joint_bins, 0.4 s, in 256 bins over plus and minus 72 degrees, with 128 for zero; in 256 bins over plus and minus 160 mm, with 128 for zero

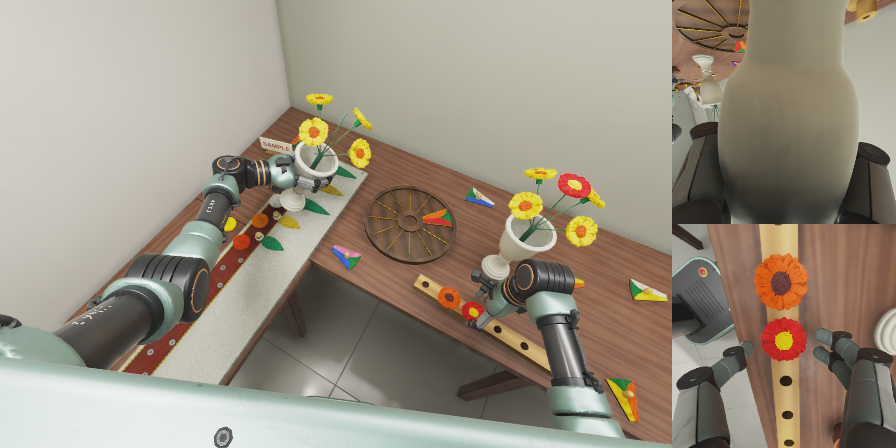R joints -4 17 94 24 -85 30, 413 -307 53, 7 12 -99, 87 -49 0, 66, tips 0 -42 146, 12 41 146, -12 41 147. L joints 34 6 44 -94 66 -18, 679 98 224, 44 -87 -24, 89 41 19, 42, tips 0 34 143, 12 -22 143, -12 -28 144. Torso joints 854. Base. Camera 124 8 823, 54 6 -84, 12 -99 0

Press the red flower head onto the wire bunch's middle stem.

129 126 124 127 131 126 135 128 128 128 128 128 128 128 128 128 128 128 128 128 128 128 55 128 128 128 128 127 128 128 128 127 128 128 128 128
